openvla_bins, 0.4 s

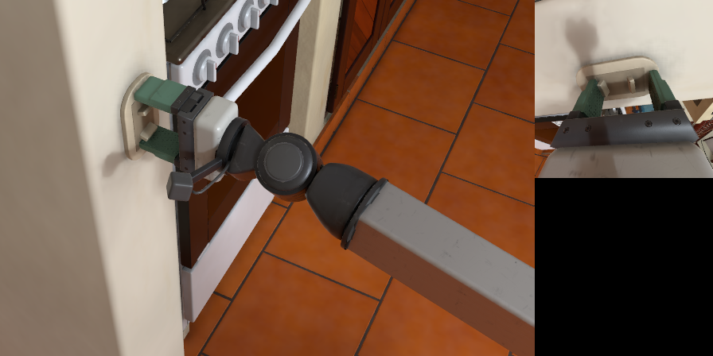R -139 -76 957, -90 -35 26, 4 -66 -75, 71. Camera 1693, 5 -66 -75

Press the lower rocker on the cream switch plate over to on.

128 124 123 128 128 128 190
